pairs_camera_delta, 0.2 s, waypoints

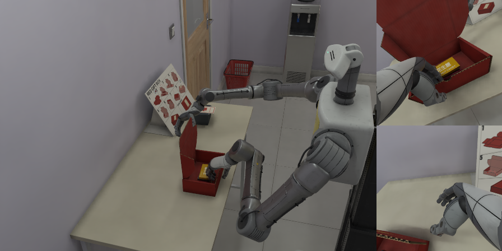R -16 41 1919, -4 97 -25, -90 7 44, 63, tips 12 11 134, 25 90 135, 6 91 135, -12 91 131. L 146 237 1733, 8 75 66, 97 9 -22, 30, tips 15 -28 134, 25 -73 136, 7 -74 135, -11 -74 131. Base. Camera 2064, -5 -83 -55

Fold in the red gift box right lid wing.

R: position x=-1 y=+2 z=-2 rotation rx=+0.1 ry=+0.0 rz=+0.0 grip=+1 thumb thumb_x=+0 thumb_y=+0 thumb_z=+0 middle middle_x=+0 middle_y=+0 middle_z=+0 ring ring_x=+0 ring_y=+0 ring_z=+0 | L: position x=-1 y=+1 z=-1 grip=+1 thumb thumb_x=+0 thumb_y=+0 thumb_z=+0 index index_x=+0 index_y=-1 index_z=-1 middle middle_x=+0 middle_y=+0 middle_z=+0 | base forward=+0 left=+0 turn_left=+0.0
